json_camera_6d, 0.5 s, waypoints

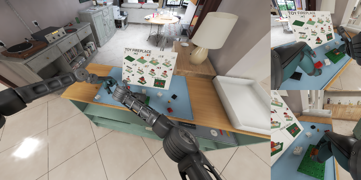R 44 54 682, 14 14 98, 97 19 -16, 14, tips 15 28 124, 15 68 125, 7 45 63, -10 42 56. L -151 -6 647, 47 75 46, -53 66 -53, 32, tips 15 -14 124, 15 -79 125, 6 -44 74, -10 -40 66. Base. Camera 618, 0 -63 -78
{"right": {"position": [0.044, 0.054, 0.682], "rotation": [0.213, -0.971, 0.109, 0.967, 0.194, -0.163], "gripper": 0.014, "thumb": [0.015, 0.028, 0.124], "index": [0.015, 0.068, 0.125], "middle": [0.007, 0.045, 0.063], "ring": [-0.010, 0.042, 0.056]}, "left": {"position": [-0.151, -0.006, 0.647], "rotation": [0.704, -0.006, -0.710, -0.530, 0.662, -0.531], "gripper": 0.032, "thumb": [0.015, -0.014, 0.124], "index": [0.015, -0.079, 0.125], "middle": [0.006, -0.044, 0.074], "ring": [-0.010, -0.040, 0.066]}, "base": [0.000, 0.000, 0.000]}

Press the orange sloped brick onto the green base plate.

{"right": {"position": [0.043, 0.058, 0.689], "rotation": [0.222, -0.969, 0.110, 0.965, 0.201, -0.170], "gripper": 0.000, "thumb": [0.018, 0.059, 0.112], "index": [0.021, 0.037, 0.113], "middle": [0.007, 0.045, 0.063], "ring": [-0.010, 0.042, 0.056]}, "left": {"position": [-0.151, -0.005, 0.647], "rotation": [0.703, -0.007, -0.711, -0.530, 0.662, -0.531], "gripper": 0.033, "thumb": [0.015, -0.014, 0.124], "index": [0.015, -0.079, 0.125], "middle": [0.006, -0.044, 0.075], "ring": [-0.010, -0.040, 0.066]}, "base": [0.000, 0.000, 0.000]}
